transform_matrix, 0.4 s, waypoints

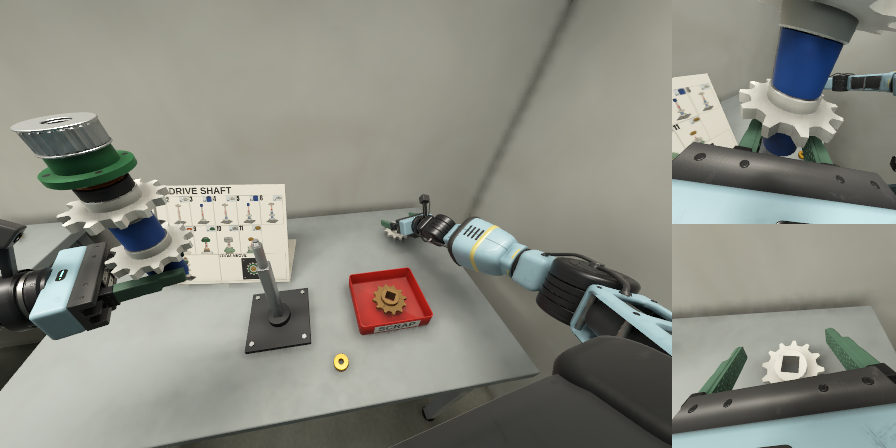R 744 -437 810, 88 6 -47, 7 -100 2, 110. L 469 141 1073, 24 -96 -16, -97 -24 0, 44. Base. Head -17 40. Camera 190 -25 1333, 73 -23 -64, -29 -96 0
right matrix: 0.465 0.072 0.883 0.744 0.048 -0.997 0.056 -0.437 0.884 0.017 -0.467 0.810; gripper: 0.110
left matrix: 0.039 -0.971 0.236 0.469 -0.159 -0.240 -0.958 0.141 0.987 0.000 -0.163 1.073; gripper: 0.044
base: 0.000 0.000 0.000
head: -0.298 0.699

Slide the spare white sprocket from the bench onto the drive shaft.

right matrix: 0.465 0.079 0.882 0.743 0.052 -0.997 0.062 -0.437 0.884 0.017 -0.468 0.757
left matrix: 0.038 -0.971 0.237 0.468 -0.157 -0.240 -0.958 0.141 0.987 -0.001 -0.161 1.075; gripper: 0.034
